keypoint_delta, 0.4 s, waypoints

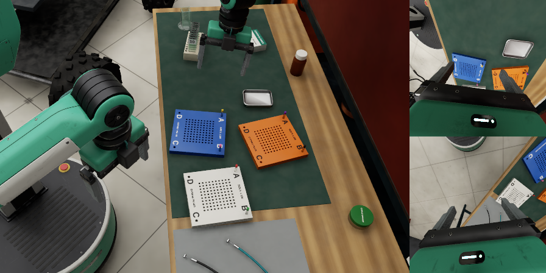R -133 648 397, 0 100 0, 62 0 79, 110. L 78 747 807, -12 98 -18, 99 11 -8, 110. Camera 1756, 3 80 60, 100 -4 0

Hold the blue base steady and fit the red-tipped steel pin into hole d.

R499500500500500500501500500 L533525402466491437518511575
